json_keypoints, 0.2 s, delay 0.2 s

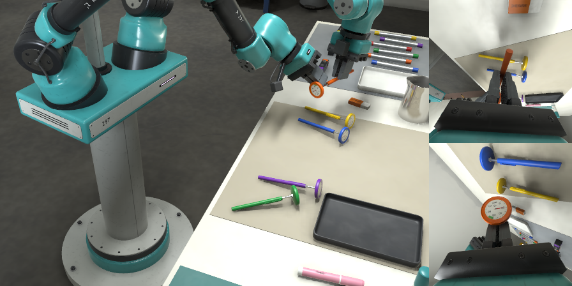R 650 155 125, 73 29 -62, -68 20 -70, 3. L 681 222 125, -6 -24 -97, 97 -26 1, 8. Camera 1031 -945 750, -44 67 -59, 84 55 1
{"right": {"points": [562.5, 119.8, 199.5, 657.3, 152.3, 132.5, 641.9, 156.7, 116.7]}, "left": {"points": [687.5, 250.1, 241.6, 694.0, 217.9, 125.3, 667.1, 225.2, 125.1]}}

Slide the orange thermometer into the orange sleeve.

{"right": {"points": [566.9, 136.9, 199.4, 660.8, 170.0, 131.7, 647.1, 173.9, 117.6]}, "left": {"points": [687.3, 249.2, 241.4, 689.8, 217.6, 125.2, 670.5, 222.9, 125.1]}}
